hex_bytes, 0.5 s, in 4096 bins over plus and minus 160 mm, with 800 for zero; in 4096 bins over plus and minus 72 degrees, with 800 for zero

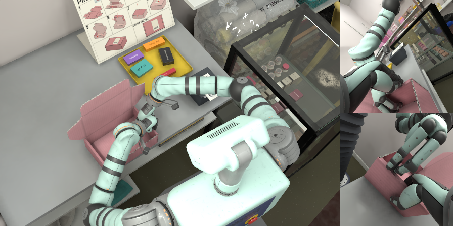R -1 1460 754, -1 100 -1, -77 -2 -64, 3, tips 12 33 102, 14 49 104, 4 50 101. L 32 1403 710, 16 96 22, -58 27 -77, 0, tips 12 -39 102, 19 -42 105, 3 -40 103. Base. Camera 2340, 6 87 48, 100 -7 0

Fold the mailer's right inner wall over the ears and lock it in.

8027FD800800800800FFF8008008008008008008047F37E980780B862800800800FFF83F6756FE7D990E75C80D8967A9800800800
